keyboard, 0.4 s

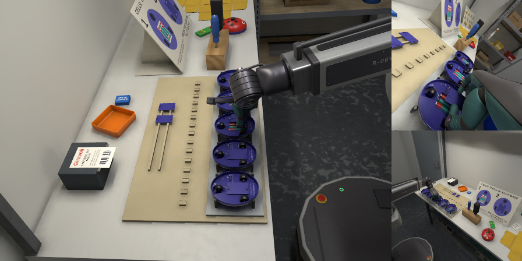R 61 715 779, -1 100 -1, 9 1 100, 10, tips 17 26 104, 17 69 105, 7 32 73, -8 29 66, -17 31 58. Base. Camera 778, -7 69 72, 100 10 0

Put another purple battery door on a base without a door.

> a9 f18 s8 k2 x10
